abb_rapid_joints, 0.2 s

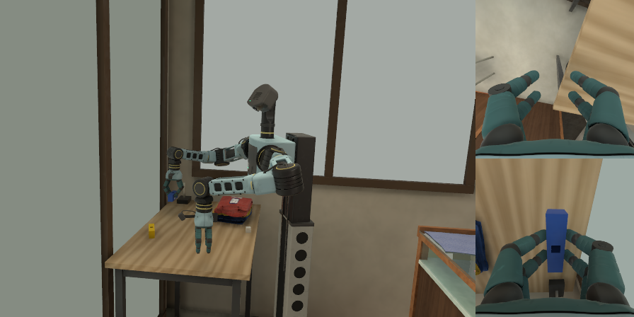R joints 47 58 -45 102 69 -99 47, 476 -311 935, 3 0 -100, 97 -23 3, 19, tips 18 -16 130, 19 20 131, -19 18 131, -19 -17 130. L joints 104 90 -117 125 -98 78 -54, 358 357 917, 1 0 -100, 0 -100 0, 45, tips 18 30 131, 19 -31 131, -19 -31 131, -19 31 131. Torso joints 720. Base. Camera 448 1626 1450, -16 -97 -16, -99 15 4
T_ROB_R: MoveAbsJ [47.0,57.9,-45.4,102.3,69.0,-98.6,46.9], vmax, fine, tool0;
T_ROB_R: g_MoveTo 19.1;
T_ROB_R: Set_thumb [18.3,-15.8,130.2];
T_ROB_R: Set_index [18.6,19.5,130.7];
T_ROB_R: Set_middle [-18.6,18.5,130.9];
T_ROB_R: Set_ring [-18.6,-17.0,130.4];
T_ROB_L: MoveAbsJ [103.6,90.0,-117.3,125.4,-98.3,78.4,-53.8], vmax, fine, tool0;
T_ROB_L: g_MoveTo 44.8;
T_ROB_L: Set_thumb [18.2,30.4,131.1];
T_ROB_L: Set_index [18.6,-30.6,131.1];
T_ROB_L: Set_middle [-18.6,-31.0,131.0];
T_ROB_L: Set_ring [-18.6,30.8,131.1];
Set_torso [719.7];
Set_base [0.0,0.0,0.0];

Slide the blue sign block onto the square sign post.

T_ROB_R: MoveAbsJ [45.6,66.3,-41.4,102.4,74.2,-98.3,40.5], vmax, fine, tool0;
T_ROB_R: g_MoveTo 4.1;
T_ROB_R: Set_thumb [18.3,8.2,118.1];
T_ROB_R: Set_index [18.6,-17.8,108.0];
T_ROB_R: Set_middle [-18.6,-18.8,108.3];
T_ROB_R: Set_ring [-18.6,18.1,109.4];
T_ROB_L: g_MoveTo 44.6;
T_ROB_L: Set_thumb [18.2,30.2,131.1];
T_ROB_L: Set_index [18.6,-30.5,131.0];
T_ROB_L: Set_middle [-18.6,-31.1,131.3];
T_ROB_L: Set_ring [-18.6,31.1,131.0];
Set_base [-0.1,0.1,0.0];
